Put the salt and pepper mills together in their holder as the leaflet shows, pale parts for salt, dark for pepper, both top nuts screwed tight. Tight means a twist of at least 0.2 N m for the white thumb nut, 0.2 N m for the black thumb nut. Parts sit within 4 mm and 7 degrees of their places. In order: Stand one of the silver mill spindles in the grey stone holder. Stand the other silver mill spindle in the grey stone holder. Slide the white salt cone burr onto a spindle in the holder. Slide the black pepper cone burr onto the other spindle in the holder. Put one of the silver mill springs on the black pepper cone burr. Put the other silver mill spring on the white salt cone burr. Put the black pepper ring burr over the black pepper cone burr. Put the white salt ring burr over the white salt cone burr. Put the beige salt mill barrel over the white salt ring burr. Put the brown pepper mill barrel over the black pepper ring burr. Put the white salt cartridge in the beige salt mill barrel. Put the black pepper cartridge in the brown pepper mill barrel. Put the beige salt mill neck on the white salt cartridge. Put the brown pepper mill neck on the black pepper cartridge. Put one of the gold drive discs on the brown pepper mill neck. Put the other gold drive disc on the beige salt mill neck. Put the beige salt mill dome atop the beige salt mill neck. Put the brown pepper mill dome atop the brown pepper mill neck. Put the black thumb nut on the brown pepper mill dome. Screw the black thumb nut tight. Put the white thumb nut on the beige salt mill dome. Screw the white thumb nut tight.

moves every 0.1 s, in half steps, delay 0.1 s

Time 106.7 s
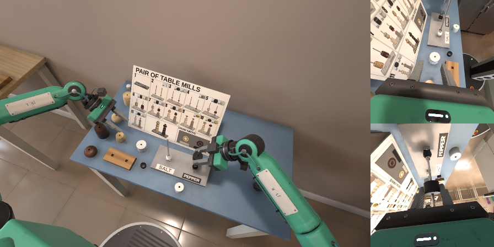C557 R520667320431571514480500402037e603643233 L447667353570567474465500406044e329626317

R501586498
R501576498
R499554497e493520497
R499532497e496508498
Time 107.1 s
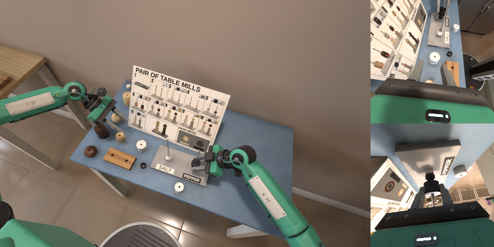C557 R520685319431571514480500402037e601651230 L447667353570567474465500406044e329626317

R501512498
hold
hold
hold
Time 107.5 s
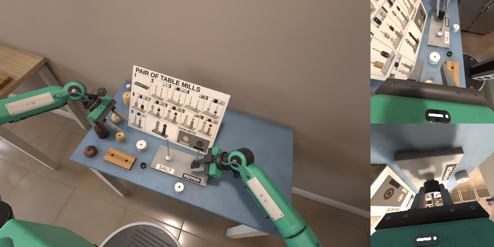C557 R520687319431571514480500402037e601652230 L447667353570567474465500406044e329626317

R501498498500500500516
hold
hold
hold
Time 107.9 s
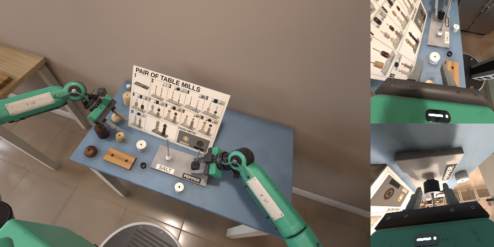C557 R520687319431571514480500402053e601652230 L447667353570567474465500406044e329626317

R509496495
R526490492
R541484487500502500500
R551480483500504500500
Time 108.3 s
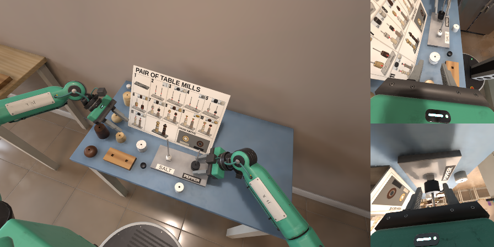C557 R524686318431571514480500402053e602651227 L447667353570567474465500406044e329626317

R542484475500510500507
R516490463500522500500
R493496453500532500500
R482498448500538500500
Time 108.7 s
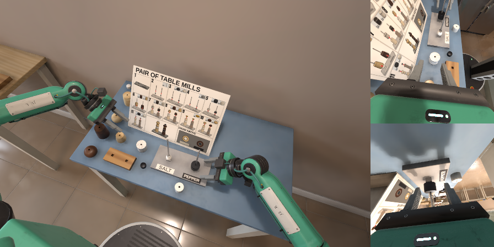C557 R529684313433571522469500405060e606649220 L447667353570567474465500406044e329626317

R475498452500538500500
R468500459499538502500
R462500468499540502500
R457500474500540500500
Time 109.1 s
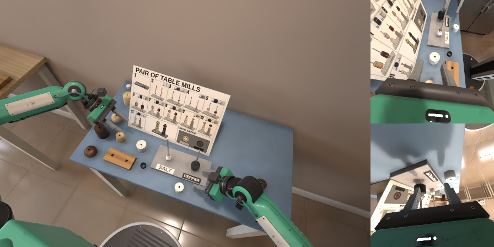C557 R523684304443571541441500419060e609647206 L447667353570567474465500406044e329626317

R453498479500540500500
R450498484500540500500
R448500490500540500500
R448500494500540500500
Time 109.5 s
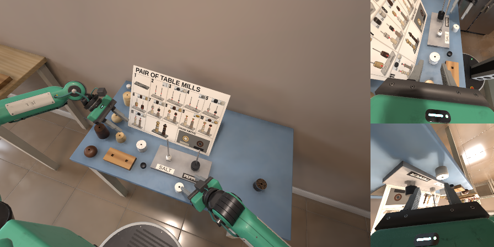C557 R514684300456571554423500437060e607652207 L447667353570567474465500406044e329626317

R453498497502534501500e462558546
R468498499502524501500
R481498498500514500500
R492498499500506500500
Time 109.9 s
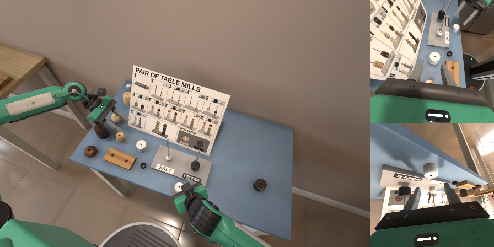C557 R505684300468571563411500455060e599664216 L447667353570567474465500406044e329626317

hold
hold
hold
R501512498
R501526498
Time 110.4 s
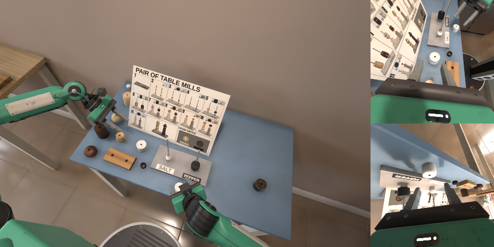C557 R505684300469571563410500456060e598665217 L447667353570567474465500406044e329626317

R501542498
R501548498
R502544496
R501530498
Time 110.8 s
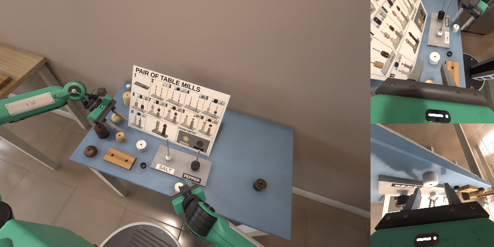C557 R505692301469571563410500456060e597669214 L447667353570567474465500406044e329626317

R501514498
hold
hold
R501498498500500500462
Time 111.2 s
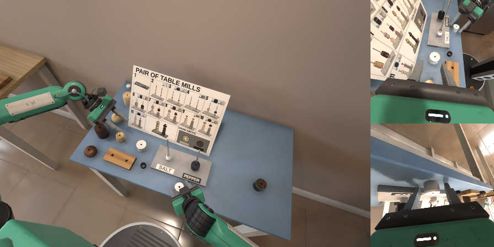C557 R505697300469571563410500456060e596670212 L447667353570567474465500406044e329626317

hold
hold
hold
hold
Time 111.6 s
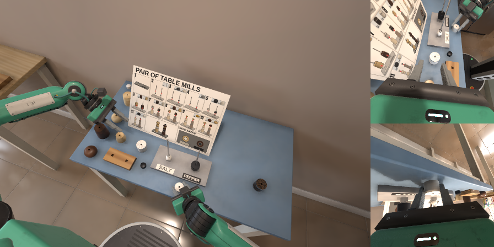C557 R505696300469571563410500456036e596670212 L447667353570567474465500406044e329626317

hold
R501486498
R498470499e506486516
R496444505e506478536
R492422514e504474554
R485408524e499472572
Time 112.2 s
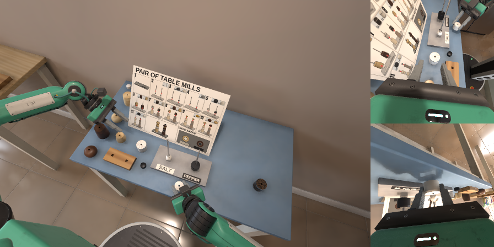C557 R505691301469571563410500456036e597668215 L447667353570567474465500406044e329626317

R481406533e491468584
R478406534e486464586
R478406534e484460585
R478406534e482456584
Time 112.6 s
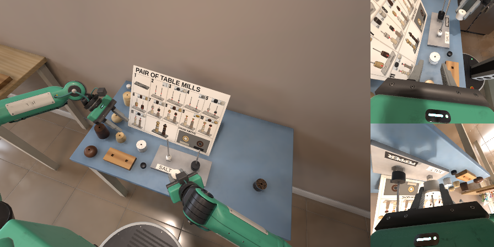C557 R501672307469571563410500456036e595662231 L447667353570567474465500406044e329626317

R480408535e479452581
R481410533e481448572
R483418529
R486438522
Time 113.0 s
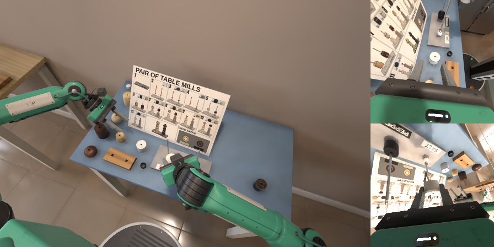C557 R496653315469571563410500456036e591651248 L447667353570567474465500406044e329626317

R492460514
R498480505
hold
hold
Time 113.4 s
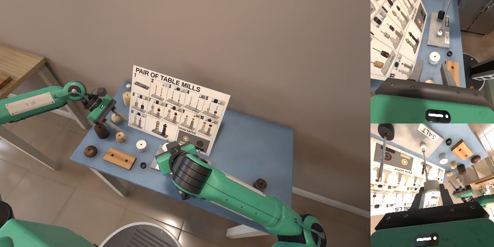C557 R494643319469571563410500456036e589646255 L447667353570567474465500406044e329626317

hold
hold
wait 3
R500500511
R498500530
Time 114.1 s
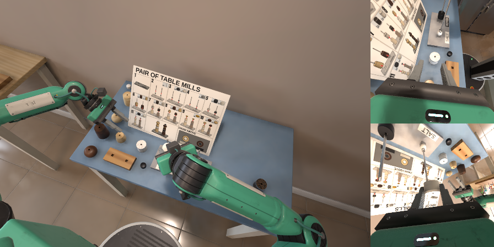C557 R494643319469571563410500456036e589646255 L447667353570567474465500406044e329626317

R495500550
R494502558
R495516541
R499530517
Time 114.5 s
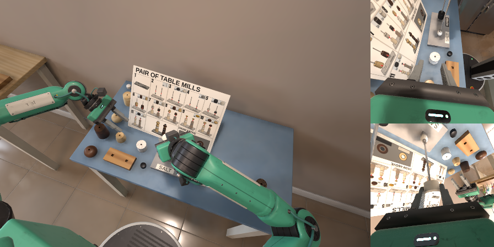C557 R493645330469571563410499456036e585646259 L447667353570567474465500406044e329626317

R502534501
R502528496
R502520496
R501514498
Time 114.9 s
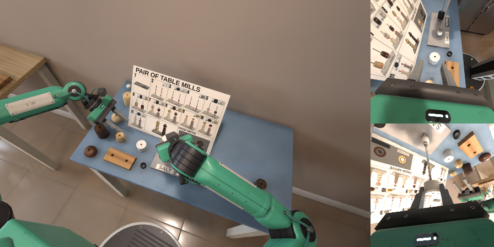C557 R493651331469571563410500456036e585650258 L447667353570567474465500406044e329626317

R501508498
hold
hold
hold
R500514496
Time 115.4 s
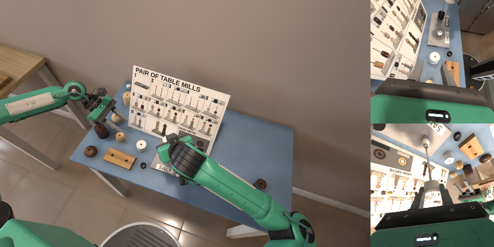C557 R493653331469571563410500456036e585651257 L447667353570567474465500406044e329626317

R500534496
R502562496
R503580499
R501592498
